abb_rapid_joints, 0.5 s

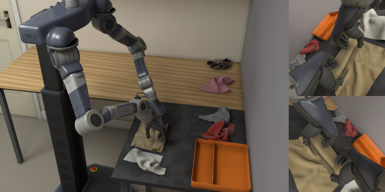R joints 38 43 -110 86 22 -49 47, 417 -23 42, -13 -2 -99, 87 47 -13, 40, tips 15 19 124, 21 74 125, 4 74 125, -13 75 122, -28 77 109. L joints 54 45 -121 94 16 -49 55, 398 86 41, -13 0 -99, -93 33 13, 40, tips 15 -20 124, 21 -75 125, 4 -75 125, -12 -75 122, -28 -77 109. Torso joints 706. Base. Camera 761 -1295 1129, -25 81 -54, 96 29 -1
T_ROB_R: MoveAbsJ [38.0,43.4,-110.1,86.1,22.2,-49.1,46.8], vmax, fine, tool0;
T_ROB_R: g_MoveTo 40.4;
T_ROB_R: Set_thumb [15.1,18.9,124.0];
T_ROB_R: Set_index [20.6,74.4,125.3];
T_ROB_R: Set_middle [3.8,74.2,125.4];
T_ROB_R: Set_ring [-12.6,74.6,121.7];
T_ROB_R: Set_little [-27.6,76.6,109.1];
T_ROB_L: MoveAbsJ [54.3,45.1,-121.1,93.7,16.2,-49.2,54.8], vmax, fine, tool0;
T_ROB_L: g_MoveTo 40.0;
T_ROB_L: Set_thumb [15.0,-19.6,124.0];
T_ROB_L: Set_index [20.8,-74.5,125.5];
T_ROB_L: Set_middle [3.7,-74.8,125.4];
T_ROB_L: Set_ring [-12.4,-74.5,121.8];
T_ROB_L: Set_little [-27.8,-76.9,109.5];
Set_torso [706.0];
Set_base [0.0,0.0,0.0];

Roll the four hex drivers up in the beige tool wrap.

T_ROB_R: MoveAbsJ [37.9,42.9,-110.2,85.1,21.8,-48.2,46.7], vmax, fine, tool0;
T_ROB_R: g_MoveTo 41.0;
T_ROB_R: Set_thumb [15.1,18.8,124.0];
T_ROB_R: Set_index [20.6,73.9,125.4];
T_ROB_R: Set_ring [-12.6,74.5,121.7];
T_ROB_R: Set_little [-27.6,76.4,109.0];
T_ROB_L: MoveAbsJ [54.3,44.5,-121.4,92.7,15.7,-48.4,54.8], vmax, fine, tool0;
T_ROB_L: g_MoveTo 40.3;
T_ROB_L: Set_thumb [15.1,-19.6,124.0];
T_ROB_L: Set_index [20.8,-74.3,125.6];
T_ROB_L: Set_middle [3.9,-75.2,125.3];
T_ROB_L: Set_ring [-12.4,-74.6,121.8];
T_ROB_L: Set_little [-27.8,-76.4,109.4];
